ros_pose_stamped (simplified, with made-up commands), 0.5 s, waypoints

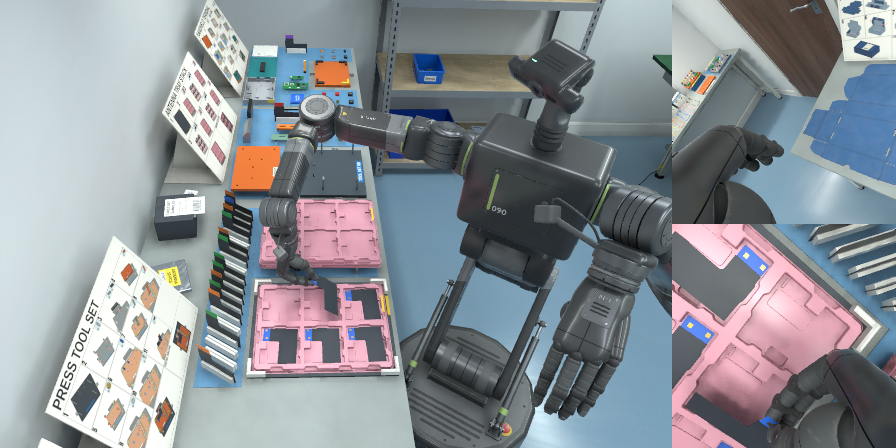R 356 -391 85, -42 62 -66, 38 -54 -76, 0, tips 15 42 124, 24 53 125, 7 52 125, -10 43 56, -22 42 51. L 607 165 487, 0 0 -100, -100 0 0, 96, tips 15 12 123, 21 -106 124, 4 -106 125, -13 -107 122, -28 -104 102. Base. Camera 1109 106 1095, -64 -37 -67, -53 85 4
right_pose: {position: {x: 0.3558, y: -0.3913, z: 0.0847}, orientation: {x: -0.868, y: -0.271, z: 0.121, w: 0.397}}
right_gripper: {position: 0.0000}
right_thumb: {thumb_x: 0.0151, thumb_y: 0.0417, thumb_z: 0.1241}
right_index: {index_x: 0.0236, index_y: 0.0532, index_z: 0.1250}
right_middle: {middle_x: 0.0072, middle_y: 0.0524, middle_z: 0.1252}
right_ring: {ring_x: -0.0101, ring_y: 0.0430, ring_z: 0.0557}
right_little: {little_x: -0.0220, little_y: 0.0420, little_z: 0.0507}
left_pose: {position: {x: 0.6066, y: 0.1651, z: 0.4872}, orientation: {x: 0.707, y: -0.707, z: -0.001, w: 0.000}}
left_gripper: {position: 0.0960}
left_thumb: {thumb_x: 0.0151, thumb_y: 0.0120, thumb_z: 0.1231}
left_index: {index_x: 0.0211, index_y: -0.1057, index_z: 0.1242}
left_middle: {middle_x: 0.0040, middle_y: -0.1062, middle_z: 0.1253}
left_ring: {ring_x: -0.0125, ring_y: -0.1069, ring_z: 0.1215}
left_little: {little_x: -0.0281, little_y: -0.1044, little_z: 0.1022}
base: {forward: 0.0000, left: 0.0000, turn_left: 0.000}

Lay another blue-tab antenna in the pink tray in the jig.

right_pose: {position: {x: 0.3556, y: -0.3905, z: 0.0767}, orientation: {x: -0.869, y: -0.273, z: 0.117, w: 0.397}}
right_thumb: {thumb_x: 0.0167, thumb_y: 0.0546, thumb_z: 0.1191}
right_index: {index_x: 0.0225, index_y: 0.0484, index_z: 0.1229}
right_middle: {middle_x: 0.0056, middle_y: 0.0462, middle_z: 0.1219}
right_ring: {ring_x: -0.0104, ring_y: 0.0424, ring_z: 0.0560}
right_little: {little_x: -0.0216, little_y: 0.0420, little_z: 0.0506}
left_pose: {position: {x: 0.6067, y: 0.1653, z: 0.4872}, orientation: {x: 0.707, y: -0.707, z: -0.001, w: 0.001}}
